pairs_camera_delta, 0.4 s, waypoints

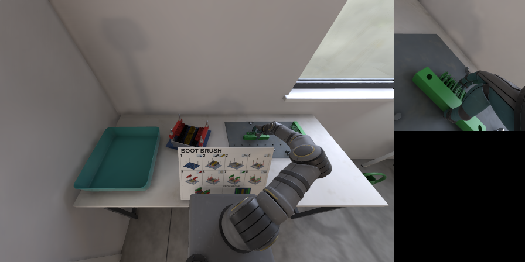R 410 27 918, 0 65 76, -3 -76 65, 53, tips 13 7 105, 20 72 105, 5 72 105. Base. Head 0 50. Camera 749, 0 -64 -77

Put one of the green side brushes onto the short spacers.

position x=-37 y=-23 z=-31 rotation rx=+0.1 ry=-4.4 rz=-5.2 grip=-15 thumb thumb_x=+1 thumb_y=+11 thumb_z=+0 index index_x=+0 index_y=-5 index_z=+0 middle middle_x=+0 middle_y=-7 middle_z=-1 | base forward=+0 left=-1 turn_left=+0.0 | head pan=-0.5 tilt=-0.3
